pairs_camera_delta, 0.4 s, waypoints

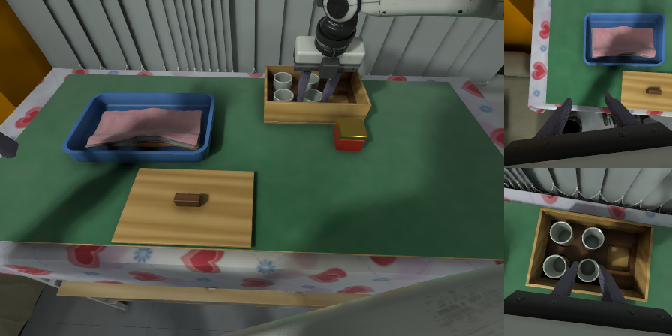R 152 -176 627, 1 36 93, 100 3 -2, 48. L -387 -23 341, -3 44 90, 99 -13 10, 80. Base. Head -12 53. Camera 457, 0 -60 -80

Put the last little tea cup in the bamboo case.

R: position x=+0 y=+1 z=+1 rotation rx=+0.1 ry=-0.1 rz=+0.1 grip=+10 | L: position x=+0 y=+0 z=+0 | base forward=+0 left=+0 turn_left=+0.0
